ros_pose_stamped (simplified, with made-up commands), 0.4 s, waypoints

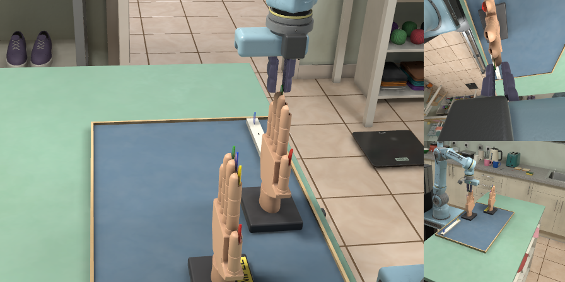R 406 -116 247, 0 1 -100, 100 1 0, 12. Camera 676 782 688, -15 -85 -51, -99 15 5
pose: {position: {x: 0.4057, y: -0.1161, z: 0.2471}, orientation: {x: -0.705, y: -0.709, z: -0.003, w: 0.003}}
gripper: {position: 0.0120}

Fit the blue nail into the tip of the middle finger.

pose: {position: {x: 0.4049, y: -0.1163, z: 0.2495}, orientation: {x: -0.705, y: -0.709, z: -0.002, w: 0.003}}
gripper: {position: 0.0135}
